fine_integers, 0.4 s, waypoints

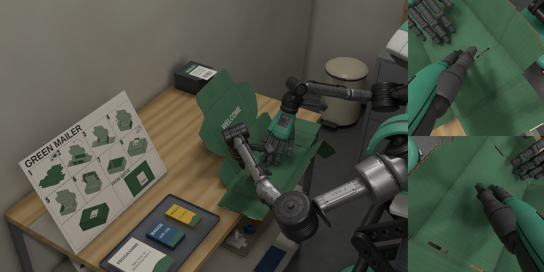R 482 -82 817, 14 -30 -94, -5 95 -31, 33, tips 55 104 74, 27 145 95, 3 159 94, -17 145 97, -40 123 85. L 473 195 837, -8 33 -94, 0 94 33, 22, tips 56 -104 74, 26 -143 97, -1 -140 114, -17 -145 97, -39 -121 88. Base. Camera -70 1288 1954, 43 -67 -60, -84 -53 -1
48167,-8159,81701,-1001,29762,-4659,3336,5533,10374,7436,2711,14484,9505,292,15936,9433,-1724,14531,9748,-4007,12328,8466,47337,19489,83716,215,-30206,-5155,2246,5573,-10397,7432,2639,-14311,9714,-92,-13975,11414,-1741,-14500,9734,-3921,-12083,8800,0,0,0

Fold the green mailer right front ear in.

48170,-8424,80457,-1075,29771,-5339,1897,5622,10411,7449,2717,14338,9683,545,15145,10334,-1716,14529,9751,-3948,12258,8526,40918,19112,88635,2200,-29917,-3227,2637,5596,-10372,7426,2571,-14267,9597,394,-14862,10698,-1736,-14394,9839,-4023,-12252,8535,-16,2,2
